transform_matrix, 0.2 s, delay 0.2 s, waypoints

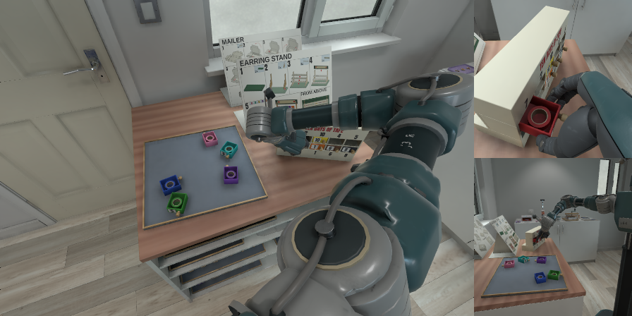R 300 -573 924, 27 -42 -86, -84 -54 0, 43, tips 15 18 124, 24 76 125, 7 76 125, -10 42 56, -22 41 51. Base. Head -50 48. Camera 103 -68 1421, 43 -51 -74, -77 -64 0
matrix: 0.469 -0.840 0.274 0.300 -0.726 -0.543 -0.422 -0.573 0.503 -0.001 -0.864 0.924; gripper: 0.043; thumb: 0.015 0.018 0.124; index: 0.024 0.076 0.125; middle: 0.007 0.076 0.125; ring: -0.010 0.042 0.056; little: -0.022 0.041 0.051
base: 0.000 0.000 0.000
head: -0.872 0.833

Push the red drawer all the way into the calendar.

matrix: 0.463 -0.846 0.265 0.297 -0.735 -0.533 -0.418 -0.570 0.495 -0.001 -0.869 0.924; gripper: 0.046; thumb: 0.015 0.016 0.124; index: 0.024 0.078 0.125; middle: 0.007 0.078 0.125; ring: -0.010 0.043 0.056; little: -0.021 0.040 0.052
head: -0.865 0.834
